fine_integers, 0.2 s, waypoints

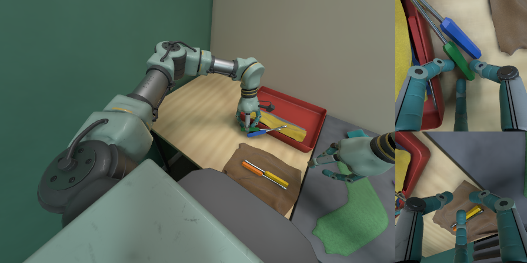R 466 -130 99, 16 19 -97, -97 -15 -19, 31, tips 0 -24 147, 20 11 147, -20 12 147. L 542 132 26, -9 -30 -95, -92 -35 20, 31, tips 0 24 146, 20 -10 146, -21 -12 146. Base. Camera 85 49 481, 49 41 -77, 64 -77 0
46616,-13010,9935,-22160,18643,15,3066,0,-2351,14679,2013,1145,14665,-2006,1187,14683,54228,13162,2613,23550,-15816,1332,3074,0,2401,14649,1988,-981,14607,-2069,-1204,14624,0,0,0

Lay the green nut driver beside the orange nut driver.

46638,-13017,9916,-22164,18645,15,3101,0,-2361,14679,2070,1140,14628,-2056,1141,14696,54262,13171,2542,23561,-15788,1286,2264,0,1960,14649,1643,-988,14609,-1771,-1005,14624,4,2,2
